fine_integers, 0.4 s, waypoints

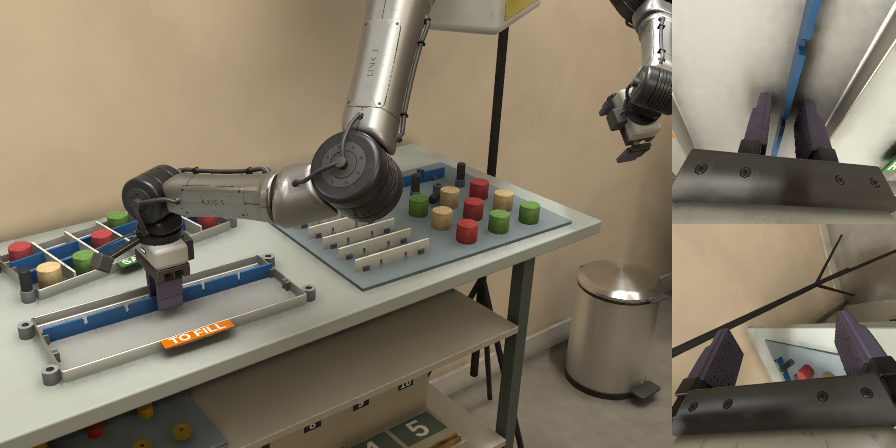R -250 -231 159, 37 -62 -69, -49 50 -71, 94. L 323 495 25, 0 0 -100, 85 -52 0, 26. Base. Camera -386 1356 644, 39 -82 -42, -90 -43 0
-24995,-23059,15937,-9491,25963,-11581,9400,32349,49496,2533,-27365,-15374,6,2630,0,0,0

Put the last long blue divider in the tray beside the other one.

-24992,-23056,15937,-9485,25959,-11578,9400,32087,48120,4802,-27376,-15347,6,2630,-3,1,3
